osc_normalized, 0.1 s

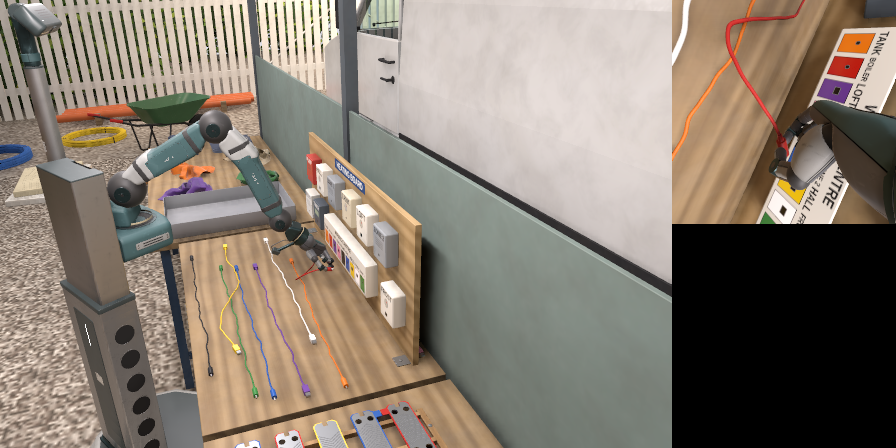R 483 -441 93, -5 -77 -63, 92 22 -34, 3, tips 18 33 106, 19 58 107, 7 45 63. Base. Camera -655 -1567 964, 66 63 -40, 68 -73 -4

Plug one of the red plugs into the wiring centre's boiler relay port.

[0.059, 0.096, 0.022, -0.015, 0.055, 0.098, 1.00, 0.000, 0.000, 0.000, 0.000, 0.000, 0.000, 0.000, 0.000, 0.000, 0.000, 0.000, 0.000]
